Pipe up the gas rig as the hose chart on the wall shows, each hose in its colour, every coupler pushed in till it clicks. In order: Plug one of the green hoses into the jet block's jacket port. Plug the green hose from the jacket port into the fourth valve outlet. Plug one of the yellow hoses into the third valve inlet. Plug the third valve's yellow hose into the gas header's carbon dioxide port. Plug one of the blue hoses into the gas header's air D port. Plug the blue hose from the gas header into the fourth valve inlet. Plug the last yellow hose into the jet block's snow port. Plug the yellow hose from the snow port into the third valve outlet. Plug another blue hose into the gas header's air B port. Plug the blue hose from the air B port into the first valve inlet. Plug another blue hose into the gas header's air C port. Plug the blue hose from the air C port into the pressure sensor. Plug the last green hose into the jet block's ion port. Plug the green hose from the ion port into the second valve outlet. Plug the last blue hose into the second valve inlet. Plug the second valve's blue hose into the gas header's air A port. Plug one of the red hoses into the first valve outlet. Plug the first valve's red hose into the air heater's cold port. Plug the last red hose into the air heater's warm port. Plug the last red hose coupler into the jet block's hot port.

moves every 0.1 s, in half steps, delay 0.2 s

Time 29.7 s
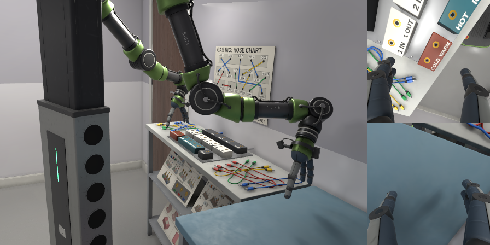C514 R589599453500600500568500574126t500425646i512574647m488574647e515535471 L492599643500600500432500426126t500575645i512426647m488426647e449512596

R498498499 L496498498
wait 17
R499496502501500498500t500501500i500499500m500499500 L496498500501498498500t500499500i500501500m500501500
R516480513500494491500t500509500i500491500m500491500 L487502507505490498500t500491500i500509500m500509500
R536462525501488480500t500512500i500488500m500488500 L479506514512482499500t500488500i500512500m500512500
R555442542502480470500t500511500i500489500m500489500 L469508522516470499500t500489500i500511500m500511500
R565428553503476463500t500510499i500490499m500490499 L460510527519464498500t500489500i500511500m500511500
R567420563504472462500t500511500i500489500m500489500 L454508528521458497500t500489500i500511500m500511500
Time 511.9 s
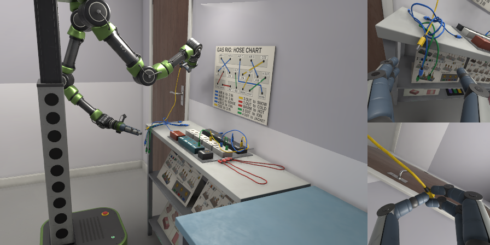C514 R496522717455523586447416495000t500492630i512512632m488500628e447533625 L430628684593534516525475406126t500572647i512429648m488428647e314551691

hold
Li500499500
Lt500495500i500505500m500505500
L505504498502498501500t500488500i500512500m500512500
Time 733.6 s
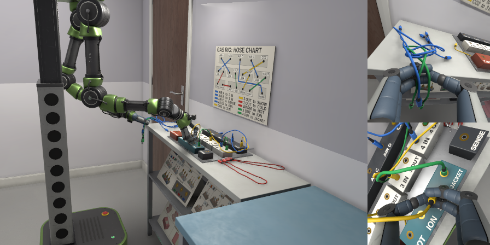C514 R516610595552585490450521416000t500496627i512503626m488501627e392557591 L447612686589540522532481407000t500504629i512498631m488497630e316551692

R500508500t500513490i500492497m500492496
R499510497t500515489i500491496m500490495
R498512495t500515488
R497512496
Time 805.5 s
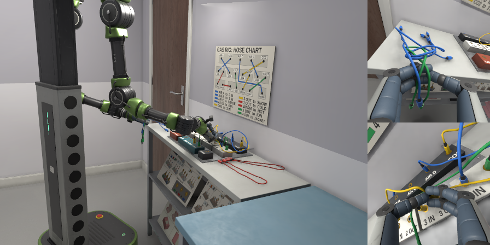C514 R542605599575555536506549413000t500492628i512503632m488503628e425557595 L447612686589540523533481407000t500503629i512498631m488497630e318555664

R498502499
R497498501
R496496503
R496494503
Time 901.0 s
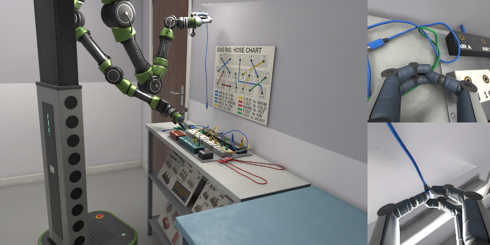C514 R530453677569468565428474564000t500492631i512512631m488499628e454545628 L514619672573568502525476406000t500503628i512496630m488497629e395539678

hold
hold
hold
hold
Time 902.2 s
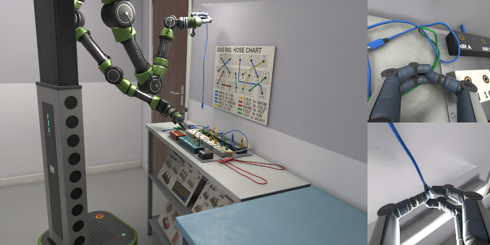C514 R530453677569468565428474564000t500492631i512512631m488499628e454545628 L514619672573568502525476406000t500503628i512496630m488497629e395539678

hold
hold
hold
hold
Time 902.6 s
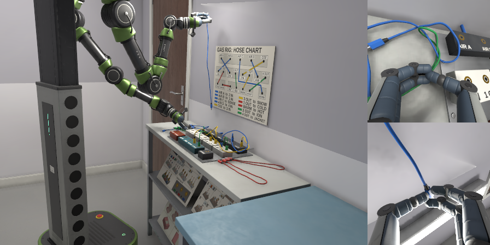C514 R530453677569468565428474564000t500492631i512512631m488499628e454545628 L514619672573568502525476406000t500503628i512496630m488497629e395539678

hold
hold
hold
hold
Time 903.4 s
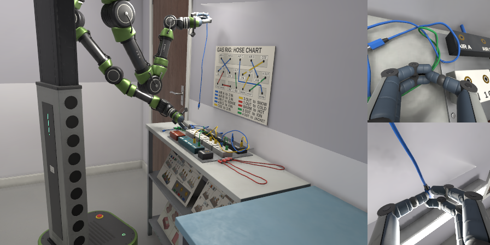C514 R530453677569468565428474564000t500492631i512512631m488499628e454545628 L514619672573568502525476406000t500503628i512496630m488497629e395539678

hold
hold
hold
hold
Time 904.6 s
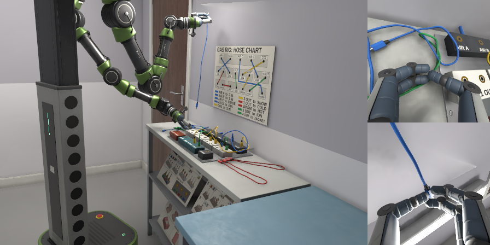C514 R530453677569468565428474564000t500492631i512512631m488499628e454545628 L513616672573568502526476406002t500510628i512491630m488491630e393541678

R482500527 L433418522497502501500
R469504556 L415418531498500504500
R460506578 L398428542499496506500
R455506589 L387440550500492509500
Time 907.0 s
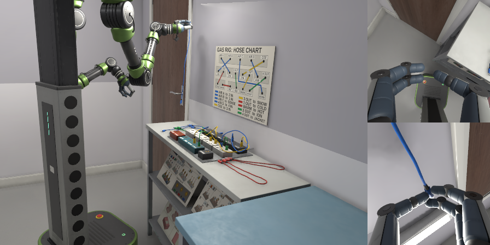C514 R506458728569468565428474564000t500492631i512512631m488499628e438538651 L407576722524592532580501440016t500517630i512484631m488484631e324555656

L381472561494460524500
L380474560494458524500
L380476560494460524500
L382480559495462522500
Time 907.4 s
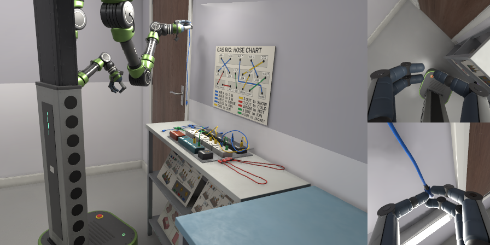C514 R506458728569468565428474564000t500492631i512512631m488499628e438538651 L387572732505595532590509458016t500517630i512484631m488484631e328555654

L400488550499472520500
L424498540501484516500
L454504524
hold
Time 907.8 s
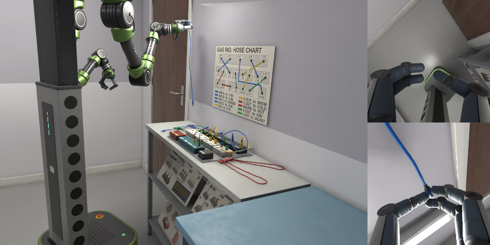C514 R506458728569468565428474564000t500492631i512512631m488499628e438538651 L369569741488595529595519476016t500517630i512484631m488484631e335556657

hold
hold
hold
hold
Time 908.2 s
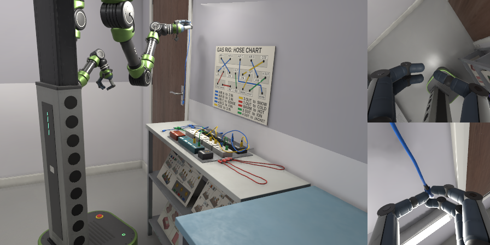C514 R506458728569468565428474564000t500492631i512512631m488499628e438538651 L364570743485594529595522478016t500517630i512484631m488484631e336556659

hold
R503500495 L502500496
hold
hold
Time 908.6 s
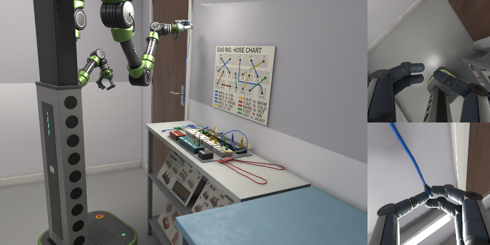C514 R506458728569468565428474564000t500492631i512512631m488499628e438538651 L365570743485594529595522478016t500517630i512484631m488484631e336556659

R500498496
hold
hold
hold
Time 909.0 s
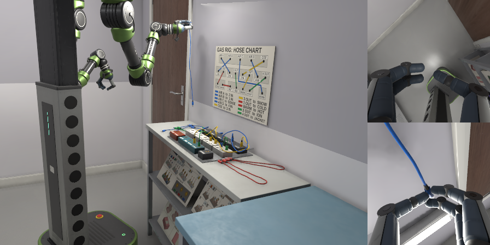C514 R506458728569468565428474564000t500492631i512512631m488499628e438538651 L365570743485594529595523478016t500517630i512484631m488484631e336556659

hold
hold
hold
hold
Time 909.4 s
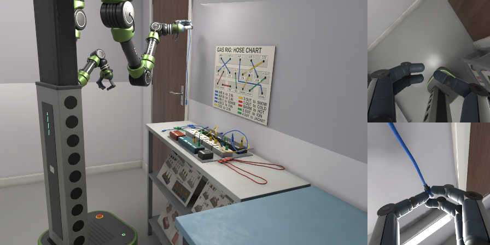C514 R506458728569468565428474564000t500492631i512512631m488499628e438538651 L365570743485594529595522478016t500517630i512484631m488484631e336556659

hold
hold
hold
hold
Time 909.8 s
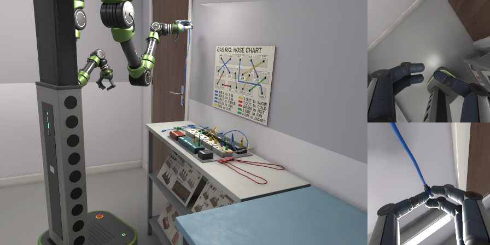C514 R506458728569468565428474564000t500492631i512512631m488499628e438538651 L365570743485594529595522478016t500517630i512484631m488484631e336556659

hold
hold
hold
hold
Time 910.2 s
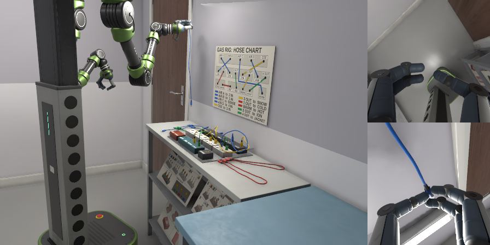C514 R506458728569468565428474564000t500492631i512512631m488499628e438538651 L365570743485594529595522478016t500517630i512484631m488484631e336556659

hold
hold
hold
hold
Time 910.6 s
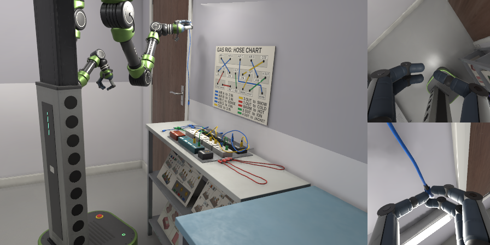C514 R506458728569468565428474564000t500492631i512512631m488499628e438538651 L365570743485594529595522478016t500517630i512484631m488484631e336556659

hold
hold
hold
hold
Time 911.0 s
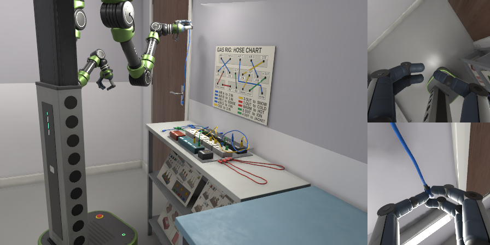C514 R506458728569468565428474564000t500492631i512512631m488499628e438538651 L365570743485594529595522478016t500517630i512484631m488484631e336556659

hold
Ri500486492
hold
hold
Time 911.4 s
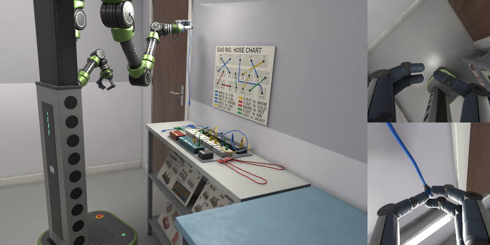C514 R506458728569468565428474564000t500492631i512512631m488499628e438538651 L365570743485594529595522478016t500517630i512484631m488484631e336556659

hold
hold
hold
hold
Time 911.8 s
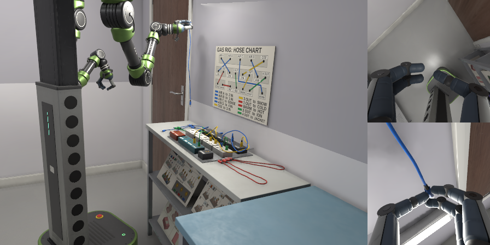C514 R506458728569468565428474564000t500492631i512512632m488499628e438538651 L365570743485594529595522478016t500517630i512484631m488484631e336556659

hold
hold
hold
hold
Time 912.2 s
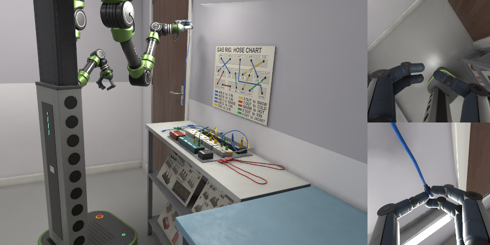C514 R506458728569468565428474564000t500492631i512512632m488499628e438538651 L365570743485594529595522478016t500517630i512484631m488484631e336556659

hold
hold
hold
hold
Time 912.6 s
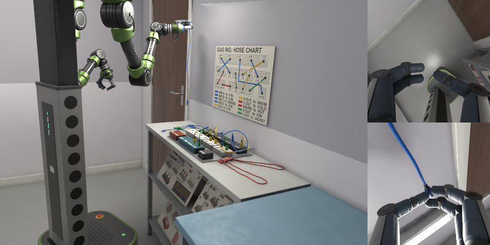C514 R506458728569468565428474564000t500492631i512512632m488499628e438538651 L365570743485594529595522478016t500517630i512484631m488484631e336556659

hold
hold
hold
hold
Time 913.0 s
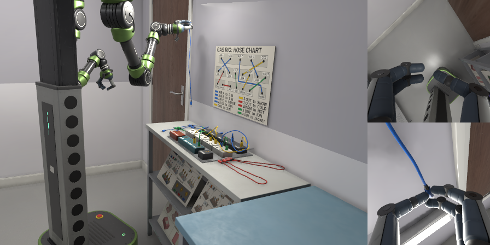C514 R506458728569468565428474564000t500492631i512512632m488499628e438538651 L365570743485594529595522478016t500517630i512484631m488484631e336556659

hold
hold
hold
hold
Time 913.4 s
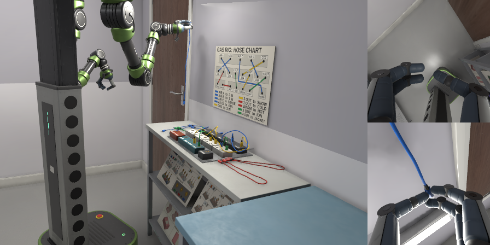C514 R506458728569468565428474564000t500492631i512512632m488499628e438538651 L365570743485594529595522478016t500517630i512484631m488484631e336556659

hold
hold
hold
hold
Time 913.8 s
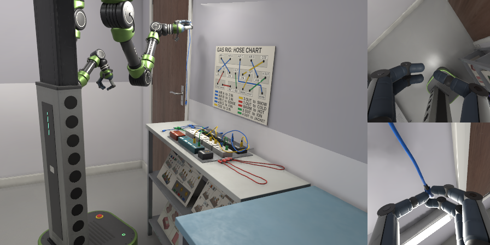C514 R506458728569468565428474564000t500492631i512512632m488499628e438538651 L365570743485594529595522478016t500517630i512484631m488484631e336556659

hold
hold
hold
hold
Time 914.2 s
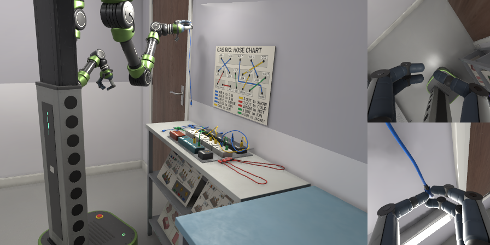C514 R506458728569468565428474564000t500492631i512512632m488499628e438538651 L365570743485594529595522478016t500517630i512484631m488484631e336556659

hold
hold
hold
hold
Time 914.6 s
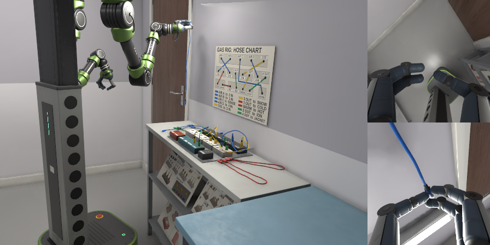C514 R506458728569468565428474564000t500492631i512512632m488499628e438538651 L365570743485594529595522478016t500517630i512484631m488484631e336556659

hold
hold
hold
hold
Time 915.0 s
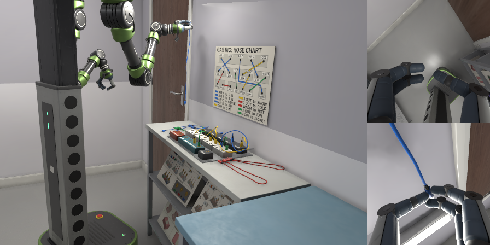C514 R506458728569468565428474564000t500492631i512512632m488499628e438538651 L365570743485594529595522478016t500517630i512484631m488484631e336556659

hold
hold
hold
hold
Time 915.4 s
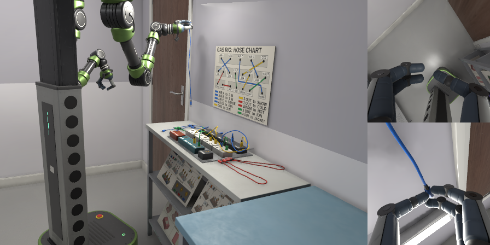C514 R506458728569468565428474564000t500492631i512512632m488499628e438538651 L365570743485594529595522478016t500517630i512484631m488484631e336556659

hold
hold
hold
hold
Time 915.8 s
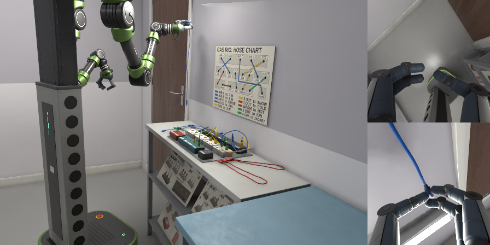C514 R506458728569468565428474564000t500492631i512512632m488499628e438538651 L365570743485594529595522478016t500517630i512484631m488484631e336556659

hold
hold
hold
hold
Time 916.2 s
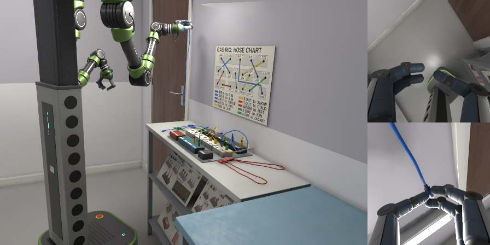C514 R506458728569468565428474564000t500492631i512512632m488499628e438538651 L365570743485594529595522478016t500517630i512484631m488484631e336556659

R485518495
R471536492
R471554492
R481560493 L499498497
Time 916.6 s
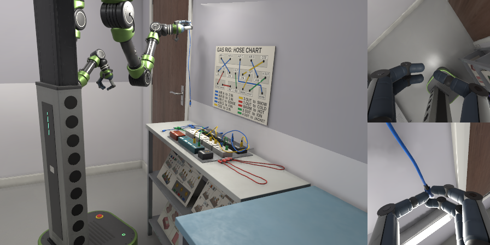C514 R505460728569468565428474564000t500492631i512512632m488499628e438538651 L365570743485594529595522478016t500517630i512484631m488484631e336556659

R492572494
R494584495
R492594494
R488598492
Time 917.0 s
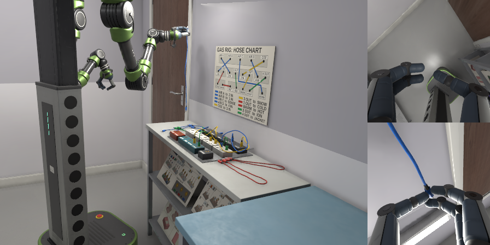C514 R502472727569468565428474564000t500492631i512512632m488499628e433545642 L365570743485594529595522478016t500517630i512484631m488484631e336556659

R485598490
R481598488
R476596485
R469592482
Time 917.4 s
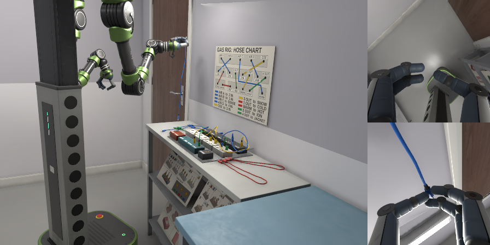C514 R500488726569468565428474564000t500492631i512512632m488499628e430550632 L365570743485594529595522478016t500517630i512484631m488484631e336556659

R461588480
R453584478
R446580475499500502500
R440576472495500504500
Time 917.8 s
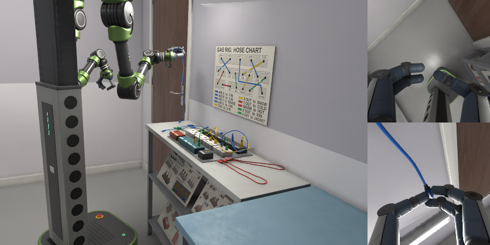C514 R495501724569468565428474564000t500492631i512512632m488499628e427553625 L365570743485594529595522478016t500517630i512484631m488484631e336556659

R441574470494500508500
R443574471490500511500
R447578475487498516500
R453582478484498519500
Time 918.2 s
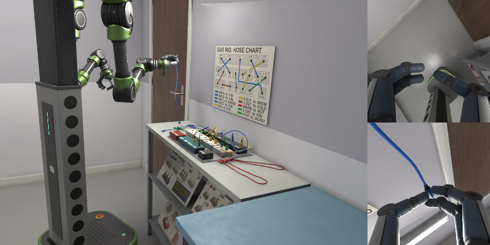C514 R485516719570473566429473565000t500492631i512512632m488499628e423556613 L365570743485594529595522478016t500517630i512484631m488484631e336556659

R460584482481496524500t500510494i500485491
R466586483477496527500t500509495i500486491
R471590485475496532500
R475592487471496535500
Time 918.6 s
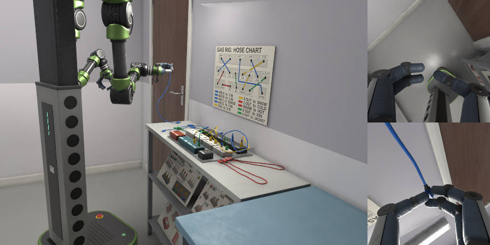C514 R478530716572488569431471567000t500492631i512512632m488499628e421557607 L365570743485594529595522478016t500517630i512484631m488484631e336556659

R480592490469496538500t500511493i500484490m500497498
R484592492467496539500t500512491i500483489m500496497
R487592495466496541500t500514490i500482488m500495496
R491592495466494541500t500516488i500480487m500494495
